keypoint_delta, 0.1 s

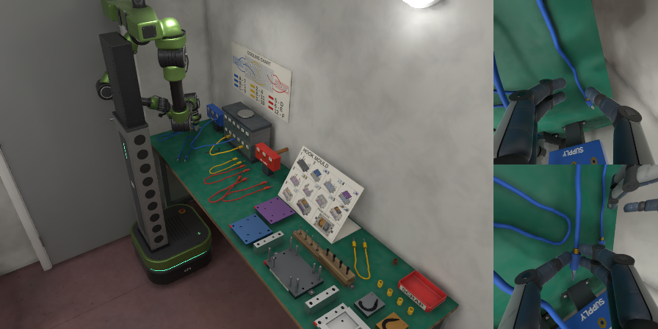R -355 1248 2200, -18 87 46, -43 -49 76, 8, tips 0 -14 143, 12 13 145, -12 11 146. L -471 1269 2278, 28 95 15, -5 -15 99, 28, tips 0 23 146, 12 -22 146, -12 -22 146. Base. Camera 2150, 0 57 82, 100 1 0

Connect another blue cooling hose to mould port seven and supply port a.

R503504469483481531490484517t500522488i500484493m500479490 L539498521473507497491502490t500501500i500500500m500500500 B500500500
